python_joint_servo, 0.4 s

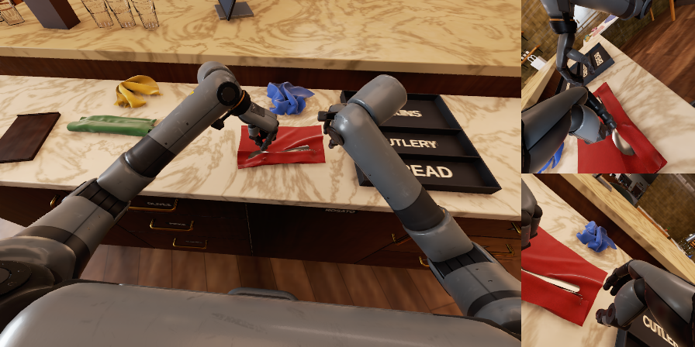R joints 24 34 -26 122 20 -94 43, 558 -160 76, -2 0 -100, 100 1 -2, 37, tips 17 20 123, 26 74 124, 6 74 125, -15 74 121. L joints 37 33 -31 109 71 -84 -29, 527 32 54, 1 0 -100, -9 100 0, 0, tips 12 -45 122, 23 -47 124, 6 -43 69, -13 -41 62. Torso joints 687. Base. Head 5 56. Camera 121 6 510, 56 5 -83, 8 -100 0
right.servo_j([0.416, 0.587, -0.461, 2.128, 0.356, -1.649, 0.749])
right.gripper.move(0.037)
right.move_thumb(0.017, 0.020, 0.123)
right.move_index(0.026, 0.074, 0.124)
right.move_middle(0.006, 0.074, 0.125)
right.move_ring(-0.015, 0.074, 0.121)
left.servo_j([0.644, 0.574, -0.537, 1.901, 1.238, -1.463, -0.500])
left.gripper.move(0.000)
left.move_thumb(0.012, -0.045, 0.122)
left.move_index(0.023, -0.047, 0.124)
left.move_middle(0.006, -0.043, 0.069)
left.move_ring(-0.013, -0.041, 0.062)
torso.move(0.687)
base.move(0.000, 0.000, 0.000)
head.move(0.083, 0.974)

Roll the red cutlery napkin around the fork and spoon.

right.move_thumb(0.017, 0.021, 0.123)
left.servo_j([0.677, 0.581, -0.512, 1.857, 1.272, -1.482, -0.527])
left.move_thumb(0.014, -0.043, 0.121)
left.move_index(0.024, -0.050, 0.125)
left.move_ring(-0.013, -0.041, 0.061)
